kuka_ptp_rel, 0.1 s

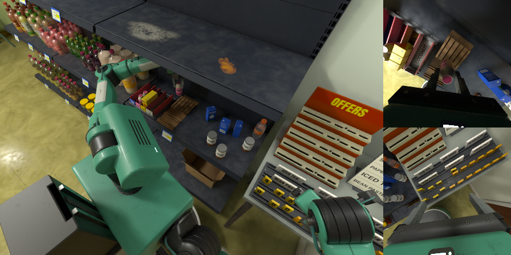R joints 131 85 -79 132 -73 113 -120, 357 -410 372, 41 -9 -91, -21 -98 0, 110. L joints 89 61 -75 97 91 -104 69, 586 398 188, 0 -1 -100, 55 -84 0, 37. Torso joints 441. Base. Camera 39 -248 916, 43 41 -81, 71 -70 2

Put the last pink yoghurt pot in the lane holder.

R: PTP_REL {A1 0.00, A2 -0.05, A3 0.00, A4 -0.03, A5 0.01, A6 0.01, A7 0.01}
L: PTP_REL {A1 -0.49, A2 2.99, A3 0.56, A4 -0.28, A5 0.21, A6 -0.02, A7 -2.57}
L: GRIP(32.5)
